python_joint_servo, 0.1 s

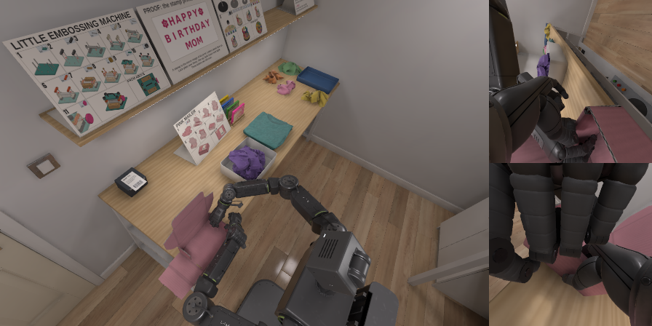R joints 72 36 -88 76 113 -58 -66, 538 -101 22, 0 1 -100, -6 100 1, 6, tips 12 31 104, 17 50 104, 4 50 104, -10 51 101, -23 49 92. L joints 63 15 -84 102 31 -54 -1, 486 -128 69, 56 0 -83, -8 100 -6, 27, tips 5 -13 89, 13 -68 92, 5 -37 62, -8 -34 55, -18 -33 50. Torso joints 725. Base. Camera 246 322 1169, 28 -57 -77, -82 -56 12
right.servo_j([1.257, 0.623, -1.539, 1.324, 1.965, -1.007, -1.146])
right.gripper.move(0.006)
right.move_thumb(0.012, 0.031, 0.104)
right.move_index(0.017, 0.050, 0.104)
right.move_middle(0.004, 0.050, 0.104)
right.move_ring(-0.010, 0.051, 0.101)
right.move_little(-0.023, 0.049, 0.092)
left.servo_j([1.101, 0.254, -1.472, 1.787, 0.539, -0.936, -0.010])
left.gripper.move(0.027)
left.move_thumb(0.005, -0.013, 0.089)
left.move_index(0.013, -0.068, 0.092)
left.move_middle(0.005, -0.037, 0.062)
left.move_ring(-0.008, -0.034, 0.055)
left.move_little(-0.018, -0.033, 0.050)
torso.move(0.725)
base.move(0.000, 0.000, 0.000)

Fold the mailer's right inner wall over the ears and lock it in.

right.servo_j([1.261, 0.621, -1.537, 1.321, 1.969, -1.013, -1.147])
right.gripper.move(0.000)
right.move_thumb(0.013, 0.038, 0.101)
right.move_index(0.017, 0.048, 0.104)
right.move_middle(0.004, 0.044, 0.101)
right.move_ring(-0.010, 0.050, 0.101)
left.servo_j([1.086, 0.259, -1.477, 1.762, 0.537, -0.897, -0.018])
left.gripper.move(0.030)
left.move_thumb(0.020, -0.010, 0.091)
left.move_little(-0.017, -0.033, 0.049)
torso.move(0.724)
